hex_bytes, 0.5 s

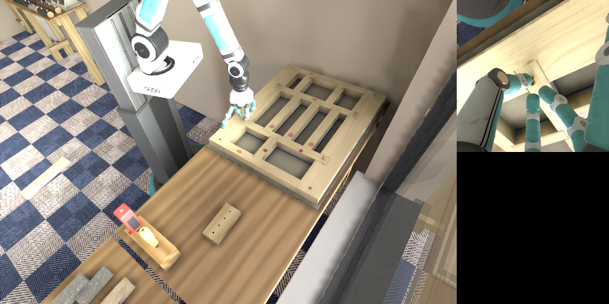R -24 811 874, 0 100 0, 85 0 -53, 15, tips 0 -15 146, 111 -36 131, 10 12 147, -9 13 146, -110 -36 132. Base. Camera 900, -9 77 63, 99 11 0

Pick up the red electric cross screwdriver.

8027FF7F0800800800D0C80075B8397CA81082A8548858387A187E83A83880C82C800800800
